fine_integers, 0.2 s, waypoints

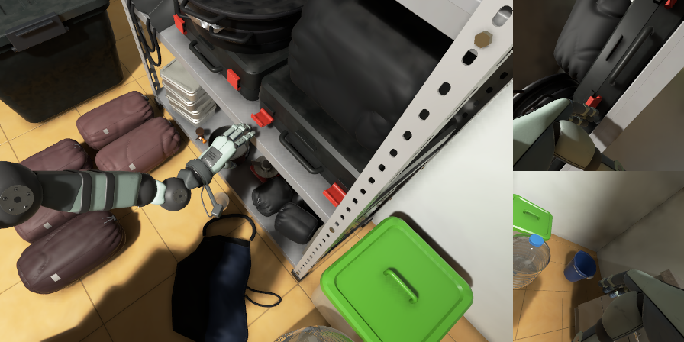R 453 12 236, 0 0 -100, 100 0 0, 81, tips 13 -10 103, 18 89 104, 3 90 105, -11 90 102. L 460 765 -18, 42 63 -65, -36 -54 -76, 81, tips 13 10 103, 18 -89 104, 3 -90 105, -11 -90 102. Camera 517 351 650, -2 47 -88, 99 12 4
45312,1190,23562,22204,22224,-47,8060,1251,-1033,10330,1776,8897,10428,329,8961,10529,-1056,8988,10218,46049,76459,-1823,-22020,6729,-3092,8060,1261,1030,10332,1774,-8901,10426,336,-8950,10525,-1056,-9013,10209

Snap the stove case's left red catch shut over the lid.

45295,1185,23581,22204,22223,-20,8060,1251,-1032,10330,1776,8896,10428,329,8961,10529,-1056,8987,10219,46947,77191,-1045,-22029,6711,-3083,8060,1259,1026,10333,1775,-8897,10428,336,-8946,10526,-1057,-9014,10208
